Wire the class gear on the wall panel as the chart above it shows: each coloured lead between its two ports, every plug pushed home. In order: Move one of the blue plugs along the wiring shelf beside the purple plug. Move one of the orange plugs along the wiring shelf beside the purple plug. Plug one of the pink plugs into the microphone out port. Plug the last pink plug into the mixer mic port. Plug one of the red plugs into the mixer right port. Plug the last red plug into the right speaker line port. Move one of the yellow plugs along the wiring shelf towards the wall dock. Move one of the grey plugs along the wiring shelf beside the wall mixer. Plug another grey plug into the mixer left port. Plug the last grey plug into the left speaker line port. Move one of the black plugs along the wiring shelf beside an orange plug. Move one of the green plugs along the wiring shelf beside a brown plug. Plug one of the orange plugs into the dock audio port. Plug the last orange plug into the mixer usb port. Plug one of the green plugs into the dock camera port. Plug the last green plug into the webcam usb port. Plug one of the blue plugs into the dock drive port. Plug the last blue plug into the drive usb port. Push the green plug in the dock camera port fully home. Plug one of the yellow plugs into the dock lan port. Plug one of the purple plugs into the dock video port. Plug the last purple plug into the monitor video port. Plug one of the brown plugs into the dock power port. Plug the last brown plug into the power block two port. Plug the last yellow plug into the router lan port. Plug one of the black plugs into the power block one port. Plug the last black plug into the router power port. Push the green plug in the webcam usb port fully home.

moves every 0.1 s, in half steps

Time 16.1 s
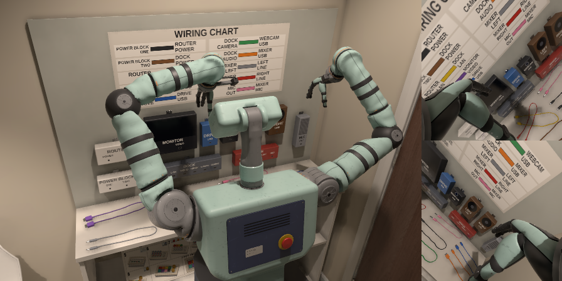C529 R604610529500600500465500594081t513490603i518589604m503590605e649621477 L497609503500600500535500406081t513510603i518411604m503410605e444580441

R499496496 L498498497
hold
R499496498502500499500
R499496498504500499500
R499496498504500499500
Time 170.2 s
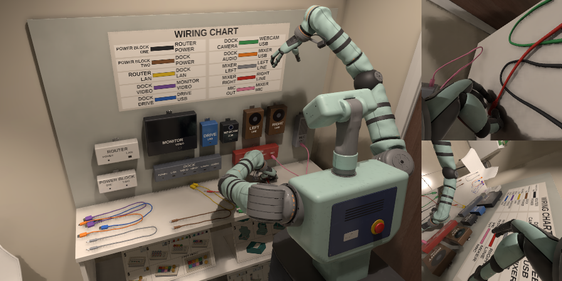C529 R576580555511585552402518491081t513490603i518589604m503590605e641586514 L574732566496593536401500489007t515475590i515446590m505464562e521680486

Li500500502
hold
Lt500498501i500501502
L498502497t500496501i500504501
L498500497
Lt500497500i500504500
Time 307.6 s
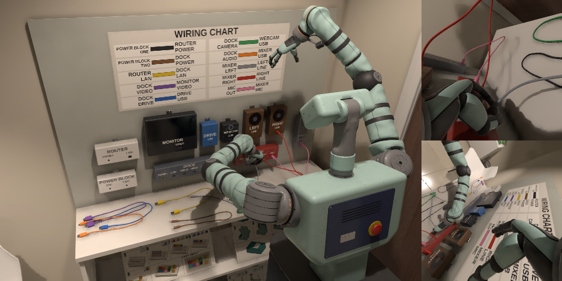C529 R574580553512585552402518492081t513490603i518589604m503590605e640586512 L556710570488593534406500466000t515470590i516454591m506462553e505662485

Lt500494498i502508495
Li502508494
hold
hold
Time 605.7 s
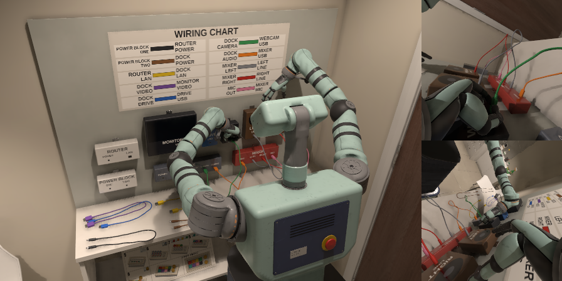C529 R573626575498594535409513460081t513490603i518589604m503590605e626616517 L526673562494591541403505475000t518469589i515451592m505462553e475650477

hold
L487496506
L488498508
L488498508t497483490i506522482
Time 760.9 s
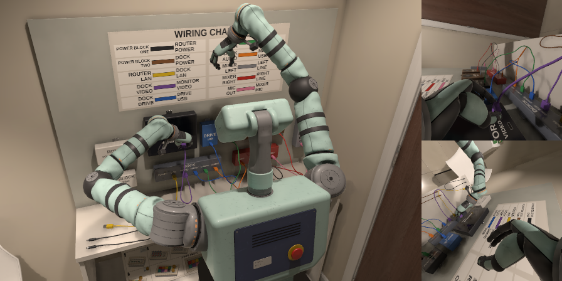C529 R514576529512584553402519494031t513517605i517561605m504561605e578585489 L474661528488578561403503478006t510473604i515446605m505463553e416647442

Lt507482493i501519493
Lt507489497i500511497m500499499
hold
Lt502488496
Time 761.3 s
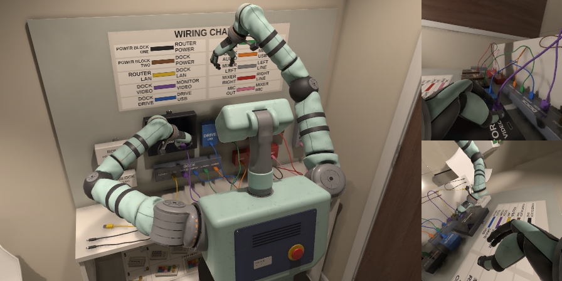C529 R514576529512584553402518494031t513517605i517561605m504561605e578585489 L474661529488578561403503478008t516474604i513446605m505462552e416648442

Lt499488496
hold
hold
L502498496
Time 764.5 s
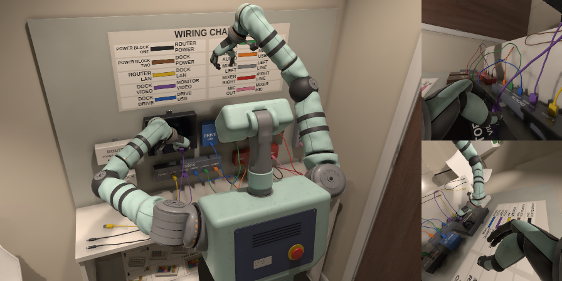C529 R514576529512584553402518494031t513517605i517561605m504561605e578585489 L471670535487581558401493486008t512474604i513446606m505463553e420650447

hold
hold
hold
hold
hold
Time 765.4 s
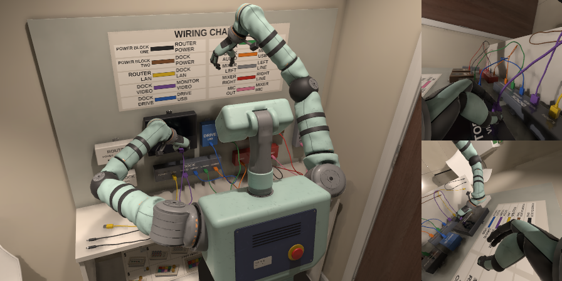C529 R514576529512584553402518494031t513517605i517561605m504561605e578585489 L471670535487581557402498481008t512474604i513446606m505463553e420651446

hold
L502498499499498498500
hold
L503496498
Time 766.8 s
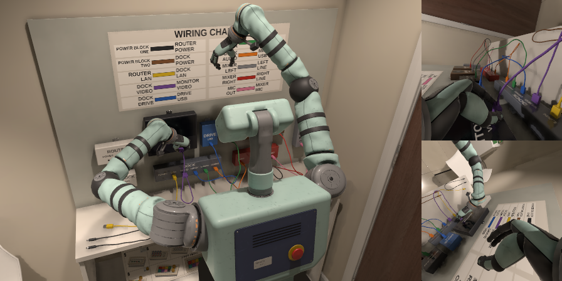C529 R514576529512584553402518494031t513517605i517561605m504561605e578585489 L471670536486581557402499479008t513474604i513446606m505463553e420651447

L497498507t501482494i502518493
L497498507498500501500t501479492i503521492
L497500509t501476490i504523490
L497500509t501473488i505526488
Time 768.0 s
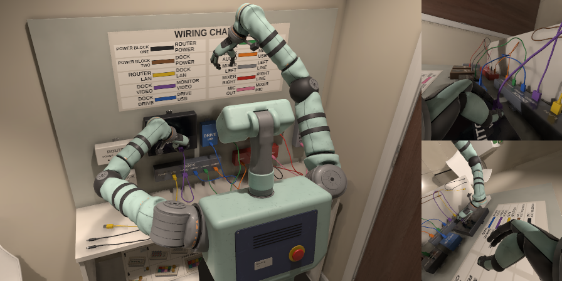C529 R514576529512584553402518494031t513517605i517561605m504561605e578585489 L470669538486581557402498479006t517472604i513446605m505463553e422651448

L496502512
L495502513
L495502513
L497500509
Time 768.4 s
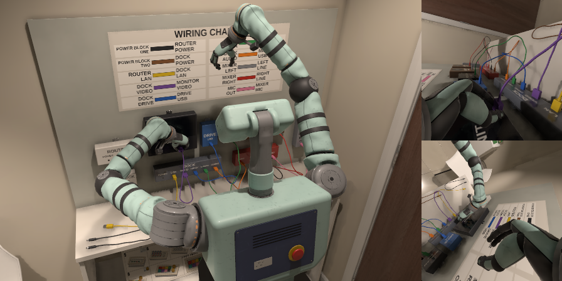C529 R514576529512584553402519494031t513517605i517561605m504561605e577585489 L470670539486581556402498479006t515473604i513446605m505463553e422651449

L497500507
L497500507
Lt497473487
hold
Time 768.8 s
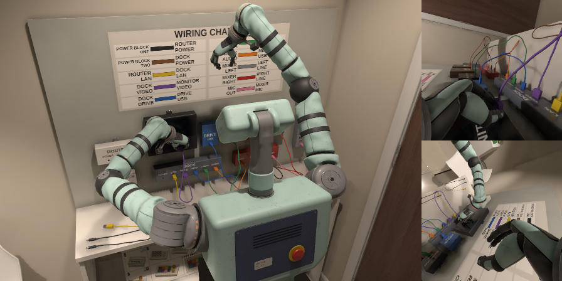C529 R514576528512584553402518494031t513517605i517561605m504561605e578585489 L470670540486581557402498479006t515473604i513446605m505463553e423651449

hold
hold
L500498500t497481492i504522491
L501498494t499494498i501507498
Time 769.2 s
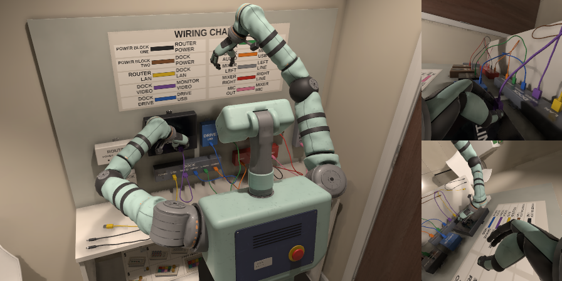C529 R514576529512584553402518494031t513517605i517561605m504561605e578585489 L470669539486581557402498479006t515473604i513446605m505463553e422651449

L502498496t500501500i500499500
L501494494i500499500
L504486488t500501500i500498500
L506474481t500502500i500499500
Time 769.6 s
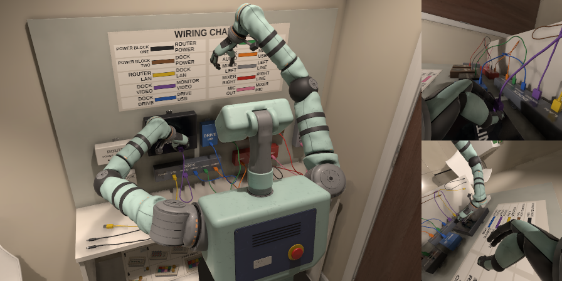C529 R514576529512584553402518494031t513517605i517561605m504561605e578585489 L470669539486581557402498479009t515475604i512443605m505463553e421650448

L507462468502494499500t500503500i500498500
L507454457502486499500t499505500m500501503
L505450448499476498500i500499500m500501506
L504452442498466497500t498503500m500501506
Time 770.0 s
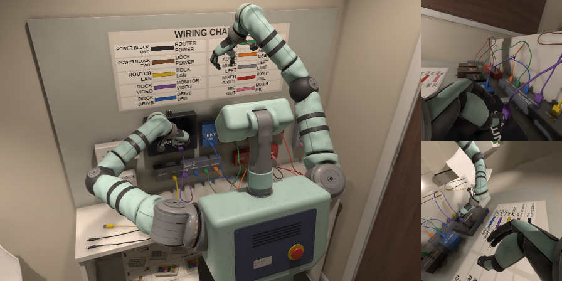C529 R514576529512584553402518494031t513517605i517561605m504561605e578585489 L470661531482581556404498471013t515478604i512441605m505463554e417644443

L497460439499462496500m500500503
L488470440498464497500m500500502
L472486442495464496500m500500502
L459502441494464495500
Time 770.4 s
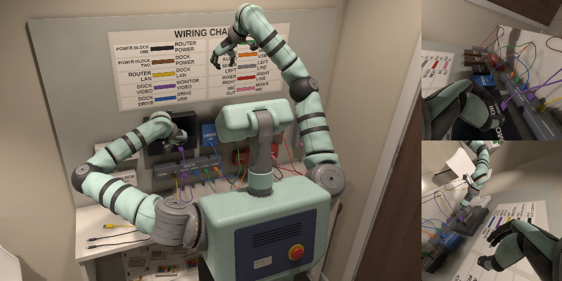C529 R514576529512584553402518494031t513517605i517561605m504561605e578585489 L467654517468582547418500443015t513480604i512441605m505464559e412635434

L452512441494464495500m500500502
L448514441494464495500m500500502
L450514445494464495500
L456514450494468495500m500499501
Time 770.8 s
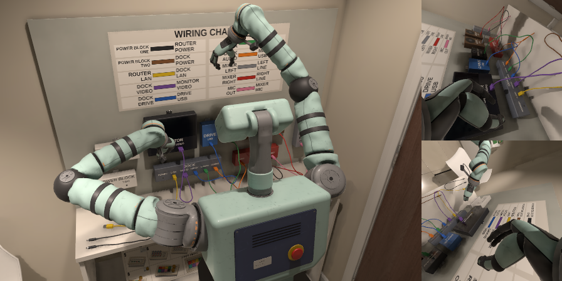C529 R514576529512584553402519494031t513517605i517561605m504561605e578585489 L455657504460585534437502423015t513480604i512441605m505464561e406631420

L475506471496482498500m500499501
L493500490
hold
hold
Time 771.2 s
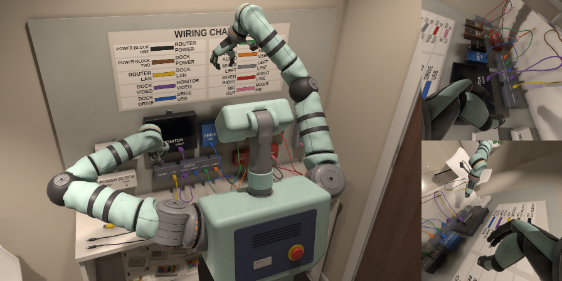C529 R514576529512584553402519494031t513517605i517561605m504561605e578585489 L451659500459586529443501418015t513480604i512441605m505463562e405630416

hold
Lt500503501i500496501
Lt500512502i500486502
Lt500523501i500478500
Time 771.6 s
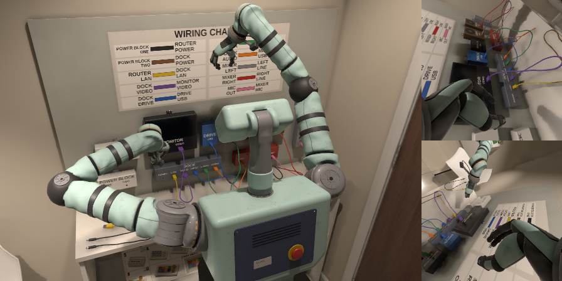C529 R514576529512584553402519494031t513517605i517561605m504561605e578585489 L451659500459586529443501418018t513482605i512439606m505463562e405630416

Lt500526499i501476498
Lt500520497i501482497
hold
Li500497499
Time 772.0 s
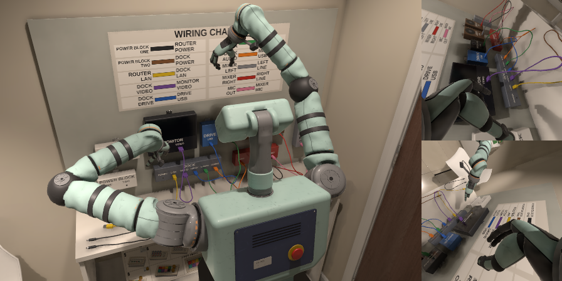C529 R514576529512584553402519494031t513517605i517561605m504561605e578585489 L451659500459586529443501418058t513509604i513412604m505463562e405630416

hold
Lt500499500i500501500
L494514495499494498500t500491500i500507501
L479542488498488497500t500487496i500512495
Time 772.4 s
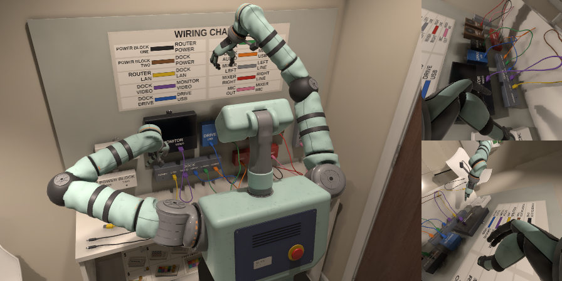C529 R514576529512584553402519494031t513517605i517561605m504561605e578585489 L451659500459586529443501418058t513509603i513414605m505463562e405631416

L467562484497484495500t500485489i500511491
L460570481495480493500t500488487i500507488
L461574478495480493500t500490491i500507489
L461574478495480493500t500489495i500509493
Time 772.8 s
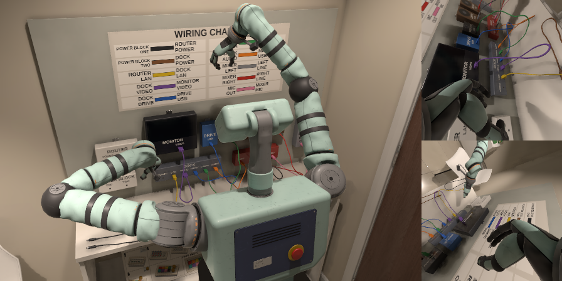C529 R514576529512584553402519494031t513517605i517561605m504561605e578585489 L442676495460589520456500410032t513491592i513429595m505463562e403636409

L468576478495480493500t501490498i501511496
L477578474497480495500t501488499i501509499
L491578470497480495500i501510501
L507578464497480495500t501494500i501505500
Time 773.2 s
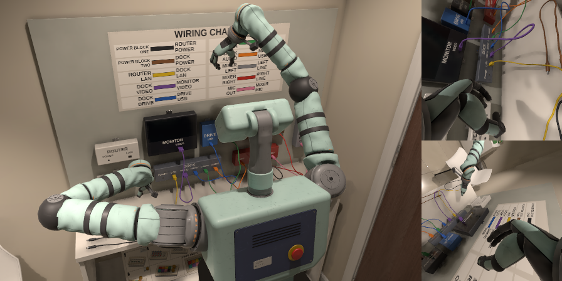C529 R514576529512584553402519494031t513517605i517561605m504561605e578585489 L437694490462592511471499404014t514478590i514441592m505463562e402642404

L518578463499482496500i501505500e499538503
L523574463499482496500t500505500i501503499
L537568462498482497500t500499498i501509497m500500498
L555556467499484498500t500499500i500501500m499500500
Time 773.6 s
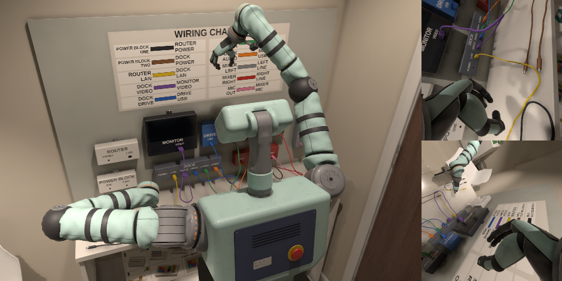C529 R514576529512584553402519494031t513517605i517561605m504561605e577585489 L440709482464593505483499401011t514477591i515446591m505463562e403652405

L570546471500486500500m500500501
L578538476500488500500t500497499i500502500m500501500
L578530490500490500500t500499500i499498501m500500501
L572528506500494500500
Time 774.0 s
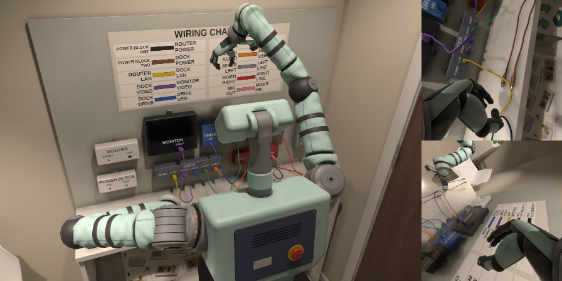C529 R514576529512584553402519494031t513517605i517561605m504561605e577585489 L458721477464593501494499400005t515474590i515449591m505464562e408669415

L559524518500496500500t500501501
L545516520500496500500i500499500
L533510516
L525508512
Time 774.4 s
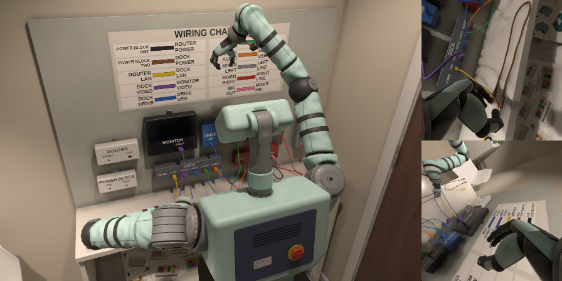C529 R514576529512584553402519494031t513517605i517561605m504561605e577585489 L468725481464593500497499400007t515475591i515446592m505463563e416680424

L515504507
L507500503
hold
hold
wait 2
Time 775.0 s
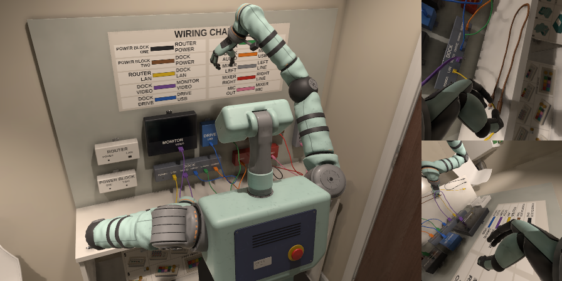C529 R514576529512584553402518494031t513517605i517561605m504561605e578585489 L470726482464593501497499400008t515475591i515446592m505463563e417682426

L506506505
L512514514501502502500e510504515
L510520510e508504512
L501520502
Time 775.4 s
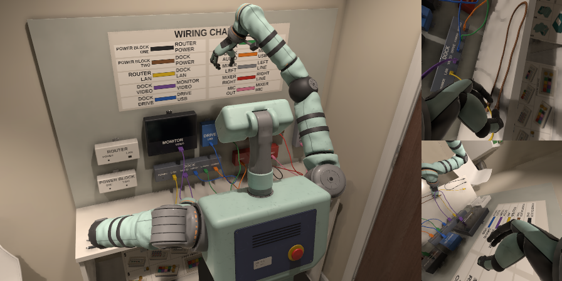C529 R514576529512584553402518494031t513517605i517561605m504561605e578585489 L471730484464593501496500400008t515475591i515446592m505463563e419683427

L493510497
L488500494
L488500494
L492500496
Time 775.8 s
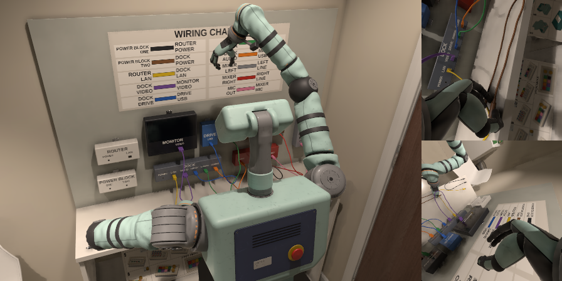C529 R514576529512584553402518494031t513517605i517561605m504561605e578585489 L469731484464593501496500400007t515475590i515446591m505463563e418682425

L498500497
hold
hold
Lt500501500
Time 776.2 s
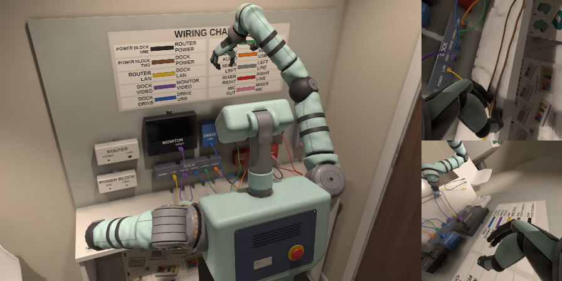C529 R514576529512584553402518494031t513517605i517561605m504561605e577585489 L468732483464593501496500400007t515475590i515447591m505463563e417682425

Lt500498500i500502501
Lt500496501i500504501
hold
Lt500497500i500505500
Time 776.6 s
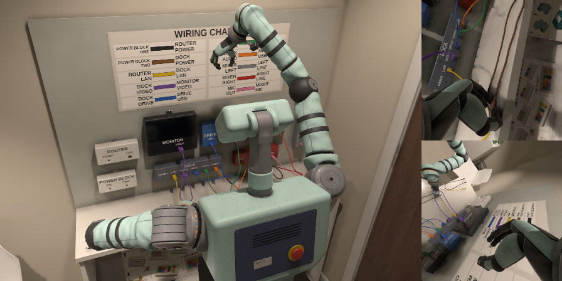C529 R514576529512584553402518494031t513517605i517561605m504561605e577585489 L468731483464593501496500400004t514472591i515448591m505463563e417682425

Lt500497500i500505500
Lt500501499i500501499m500500499
Lt501499498i501502498m500500497
hold
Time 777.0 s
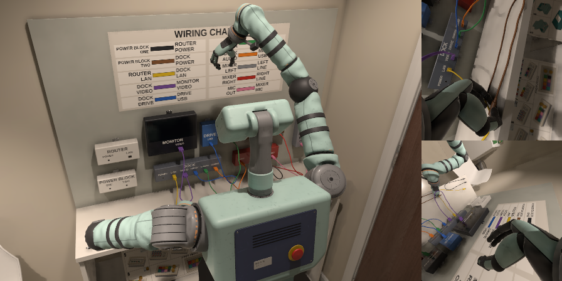C529 R514576529512584553402518494031t513517605i517561605m504561605e577585489 L468732483464593501496500400002t514472590i515451591m505463562e417682425

L502498499t501497499i500503500m500500497
Lm500500497
Li500502500
Lm500500497
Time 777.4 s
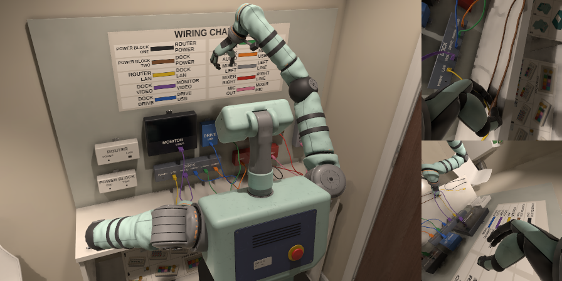C529 R514576529512584553402518494031t513517605i517561605m504561605e578585489 L469732483464593501496500400001t515471590i515452591m505463558e417682425

Lt500497499i500502500
Lt500496499m500500498
Lm500499498
Lt501494498i501504499
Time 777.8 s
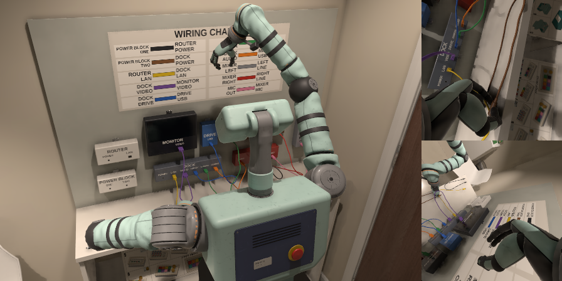C529 R514576529512584553402518494031t513517605i517561605m504561605e577585489 L469732483464593501496500400001t514471590i515452591m505463555e417682425

L501492497t502489494i502510495
L499486496t503483490i504515490
L498478497m500500499
L495474493t502488494i502511494m500500498
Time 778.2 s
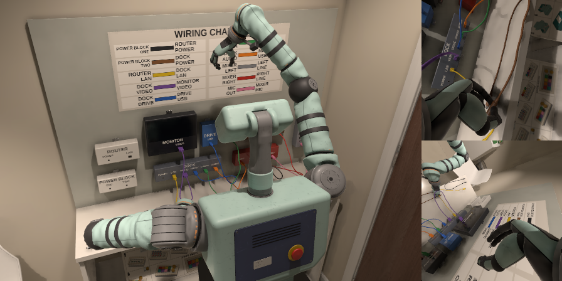C529 R514576529512584553402519494031t513517605i517561605m504561605e577585489 L468728483464593501496500400000t515469590i516453591m505462554e417681425

L484472487501502502500t501492496i501507496
L470468482499502503500
L463466477499502503500
L458466478501504504500
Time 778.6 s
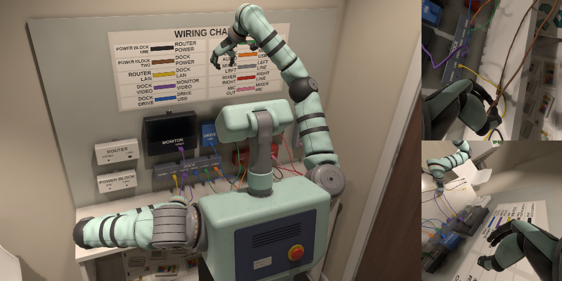C529 R514576529512584553402518494031t513517605i517561605m504561605e578585489 L462723480463593502495500400000t515470590i515453591m505462553e412674420

L453466484502504506500e470446467
L451466492500504507500
L453466503500506507500
L454466510500508507500
